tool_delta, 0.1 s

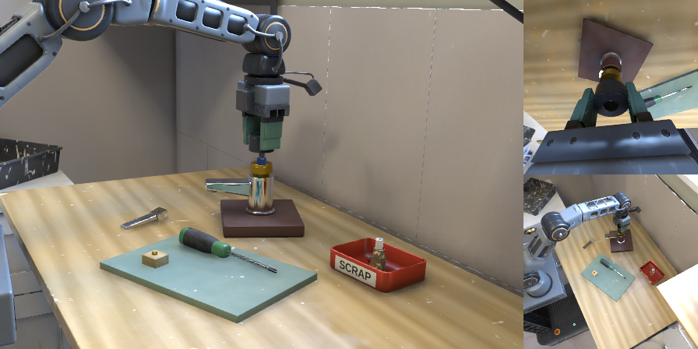R 6 234 1167, -1 100 1, 55 1 -84, 46. Camera 1244, 1 25 97, 100 -2 0

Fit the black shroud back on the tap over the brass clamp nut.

R500500516500500500492
